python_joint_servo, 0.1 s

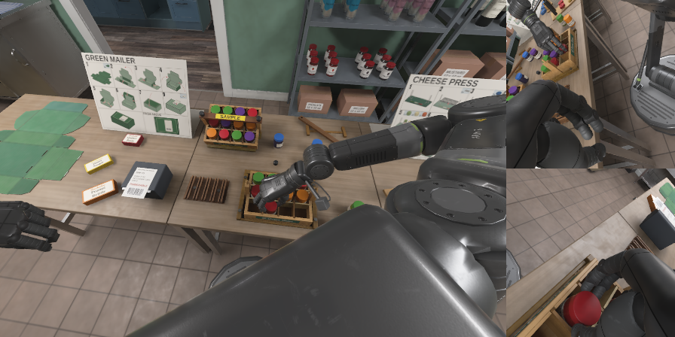R joints 61 76 -103 131 71 -28 -22, 246 -195 881, 0 3 -100, 28 96 3, 36, tips 14 20 124, 24 71 126, 6 71 125, -10 43 56, -22 42 51. L joints 115 75 -122 105 -48 77 90, 333 320 1048, 0 0 -100, 33 94 0, 10, tips 15 -34 125, 24 -60 125, 6 -59 125, -10 -40 66, -21 -39 59. Torso joints 380. Base. Head -27 56. Camera 54 -32 1460, 50 -25 -83, -45 -89 0
right.servo_j([1.073, 1.334, -1.800, 2.280, 1.232, -0.486, -0.378])
right.gripper.move(0.036)
right.move_thumb(0.014, 0.020, 0.124)
right.move_index(0.024, 0.071, 0.126)
right.move_middle(0.006, 0.071, 0.125)
right.move_ring(-0.010, 0.043, 0.056)
right.move_little(-0.022, 0.042, 0.051)
left.servo_j([2.000, 1.302, -2.138, 1.824, -0.842, 1.342, 1.578])
left.gripper.move(0.010)
left.move_thumb(0.015, -0.034, 0.125)
left.move_index(0.024, -0.060, 0.125)
left.move_middle(0.006, -0.059, 0.125)
left.move_ring(-0.010, -0.040, 0.066)
left.move_little(-0.021, -0.039, 0.059)
torso.move(0.380)
base.move(0.000, 0.000, 0.000)
head.move(-0.472, 0.977)

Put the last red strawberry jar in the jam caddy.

right.gripper.move(0.041)
right.move_thumb(0.014, 0.018, 0.124)
right.move_index(0.024, 0.074, 0.126)
right.move_middle(0.006, 0.075, 0.125)
right.move_ring(-0.011, 0.043, 0.056)
right.move_little(-0.021, 0.041, 0.052)
left.move_thumb(0.015, -0.035, 0.125)
